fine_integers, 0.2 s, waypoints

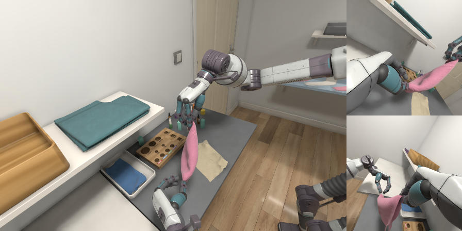R 738 122 376, 10 26 -96, 65 72 26, 0, tips 18 49 154, 30 60 154, 5 61 154. L 750 277 210, -16 -92 -36, -98 19 -6, 7, tips 21 -45 153, 30 -72 154, 6 -72 154. Base. Camera 625 607 755, 28 -78 -57, -96 -28 -9
73772,12193,37596,-10940,-29114,-4354,0,1843,4860,15351,3021,5995,15391,532,6066,15422,75030,27750,21002,12786,-16238,9467,662,2143,-4461,15271,3002,-7155,15412,627,-7169,15409,0,0,0

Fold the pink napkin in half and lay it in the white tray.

73783,12486,37994,-10585,-29501,-4286,19,2278,6753,14753,2900,4888,14926,583,5514,15207,74825,28272,20638,12211,-15612,9640,1366,2143,-3961,15271,3002,-7555,15412,627,-7569,15409,3,-3,0
